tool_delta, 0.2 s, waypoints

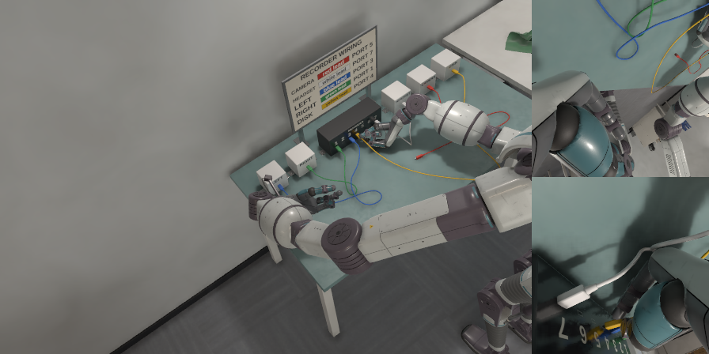R 107 1512 1305, -97 12 22, -3 82 -58, 0, tips 10 59 148, 26 72 156, 9 56 78. L -29 1344 928, 91 -41 3, -41 -91 -6, 11, tips 21 -36 153, 23 -80 155, 9 -54 93. Base. Camera 1560, -15 79 60, 98 19 0

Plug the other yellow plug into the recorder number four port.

R504492507504497501500t514517493i504467485m500500500 L501499499500500500499t500499500m500500500 B500500500
